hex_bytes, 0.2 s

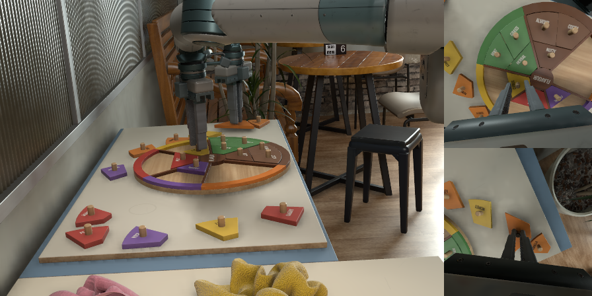R 19 394 1599, 0 100 0, 59 0 81, 11. L -83 382 1322, 0 100 0, 45 0 -89, 35. Base. Camera 1198, -2 29 96, 100 6 0

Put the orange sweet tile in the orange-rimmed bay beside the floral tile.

74D6E16C08007FF733FFF7F69517077EF83583EB92800800800
